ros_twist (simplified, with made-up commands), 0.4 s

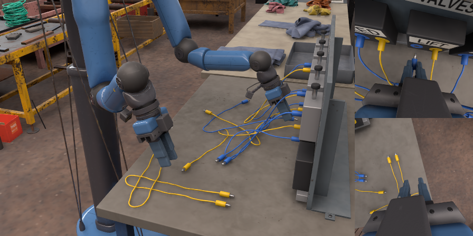R 407 -440 172, 37 -4 -93, -9 -100 1, 24. L 647 81 77, 50 0 -87, 0 -100 0, 13. Base. Camera 732 -1136 681, -35 82 -46, 93 37 -4

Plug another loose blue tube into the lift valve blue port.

right_twist: {linear: {x: 0.000, y: 0.000, z: 0.000}, angular: {x: 0.00, y: 0.00, z: 0.00}}
right_gripper: {position: 0.024}
left_twist: {linear: {x: 0.023, y: 0.000, z: -0.002}, angular: {x: 0.00, y: 0.00, z: 0.00}}
left_gripper: {position: 0.000}
cmd_vel: {linear: {x: 0.000, y: 0.000}, angular: {z: 0.000}}
